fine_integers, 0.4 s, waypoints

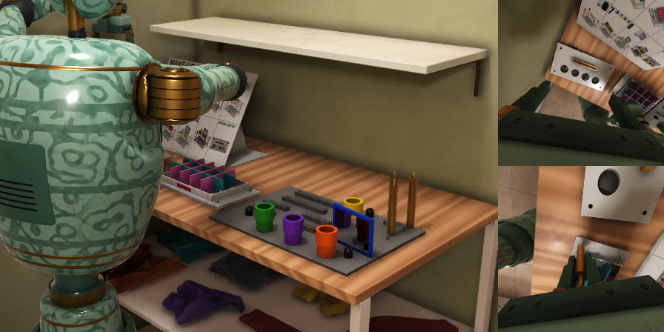R 453 89 97, 0 1 -100, 98 20 0, 17. L 575 313 320, 0 0 -100, 0 -100 0, 110. Base. Camera -1055 -1008 685, 83 45 -33, 47 -88 -1
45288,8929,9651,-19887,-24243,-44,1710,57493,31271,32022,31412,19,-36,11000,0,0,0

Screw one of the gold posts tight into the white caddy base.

45257,8915,9598,-28319,-13677,136,29,57512,31271,32020,31413,20,-35,11000,28,7,4
